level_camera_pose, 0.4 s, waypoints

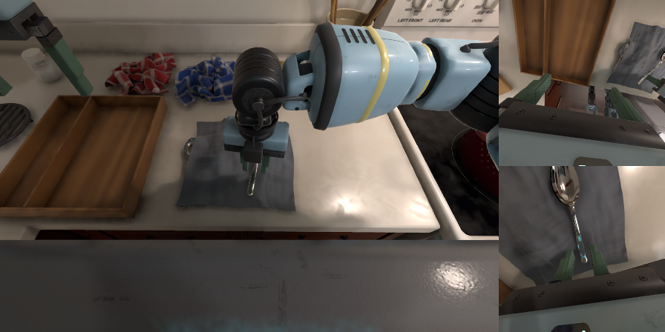R 12 397 255, 0 100 0, 99 0 -17, 30. L -298 197 264, -1 100 -1, 100 1 0, 110. Base. Head 0 57. Camera 1361, 0 84 54, 100 0 0
R503599314500600500599500483030 L425549316499600499600501500110 B500500500 E500500

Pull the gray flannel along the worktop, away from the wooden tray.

R506599315500600500595500469045
